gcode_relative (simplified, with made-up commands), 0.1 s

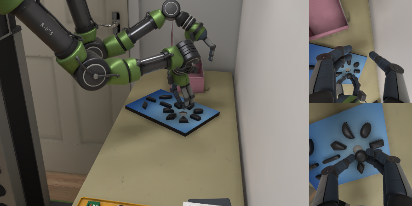R 515 198 868, 16 9 -98, 69 -73 4, 24, tips 0 -20 145, 12 21 147, -12 20 146. L 580 364 990, 33 9 -94, 91 -30 29, 40, tips 0 29 146, 12 -28 146, -12 -28 147. Base. Camera 599 -1012 1487, -14 88 -46, 99 16 0

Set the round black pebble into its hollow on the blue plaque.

T1 G91 G1 X0.3 Y1.2 Z-3.0 A0.0 B0.0 C0.0 S8.8
T2 G91 G1 X1.2 Y4.0 Z-0.2 A0.2 B-0.3 C-0.1 S40.3
